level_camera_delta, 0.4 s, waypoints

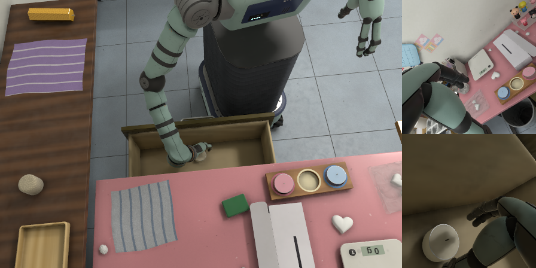R -58 1298 437, 1 100 0, 82 0 58, 69, tips 13 -1 104, 18 80 105, 3 80 106. L 286 538 436, 0 100 0, -25 0 97, 81, tips 13 10 103, 18 -89 104, 3 -90 105. Base. Camera 1364, -4 93 38, 100 4 0

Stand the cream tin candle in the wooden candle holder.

R499517505500500501493t500504500i500496500m501499500 L500500500 B500500500
